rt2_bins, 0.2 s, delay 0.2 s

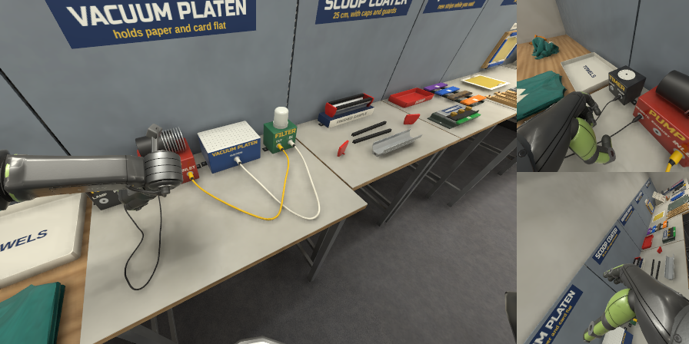R 499 -209 1430, 80 56 -19, 57 -82 -3, 96, tips 15 -12 123, 21 106 124, 4 106 125, -13 107 122, -28 104 102. L 517 240 966, 52 1 -86, 9 -99 4, 25, tips 17 -19 106, 16 -75 108, 7 -43 74, -10 -40 66, -21 -39 60. Base. Camera 105 -11 1402, 71 -9 -69, -13 -99 0

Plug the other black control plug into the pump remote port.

0 128 128 128 128 128 128 0 128 128 128 128 128 128 128 128 128 128 128 128 128 128 128 127 127 129 128 128 128 188 128 128 128 128 128 128 128 128 128 128 128 128 128 128 128 128 128 128
